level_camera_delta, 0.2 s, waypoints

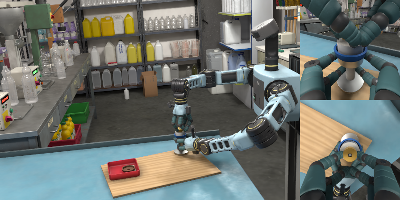R 108 629 1659, 0 100 0, 72 0 69, 22, tips 19 -19 130, 19 19 131, -19 5 126, -19 -4 126. L 96 697 1669, -53 18 83, 84 0 54, 44, tips 19 32 130, 19 -29 131, -19 -15 131, -19 18 130. Base. Camera 771, -2 27 96, 100 8 0

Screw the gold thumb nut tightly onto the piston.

R496500497500534500486t500533481i500451462m500468473r500532473 L499500500501499500486t500463485i500553464m500547461r500452462 B500500500
